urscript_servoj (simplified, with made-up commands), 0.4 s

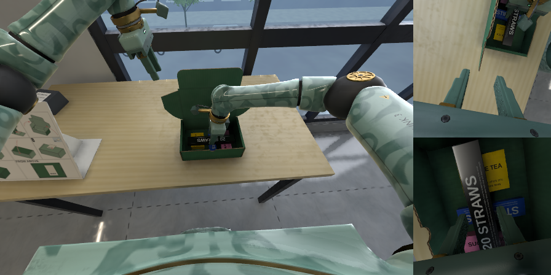R joints 88 19 -106 85 106 -72 -5, 496 -45 841, 1 17 -99, 100 2 1, 44. L joints 93 22 -64 69 131 -129 2, 584 129 1088, 1 -20 -98, -100 0 -1, 38. Torso joints 324. Base. Camera 144 -4 1349, 57 -3 -82, -6 -100 0
right: servoj([1.5440, 0.3392, -1.8558, 1.4802, 1.8575, -1.2538, -0.0839])
right: rq_move(153)
left: servoj([1.6246, 0.3894, -1.1089, 1.2084, 2.2939, -2.2586, 0.0404])
left: rq_move(166)
set_torso([0.324])
set_base([0.000, 0.000, 0.0000])

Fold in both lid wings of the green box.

right: servoj([1.3932, 0.3556, -1.6615, 1.4539, 1.7842, -1.4147, -0.0649])
left: servoj([1.6676, 0.4002, -1.2242, 1.1748, 2.3049, -2.1476, -0.0481])
set_torso([0.340])
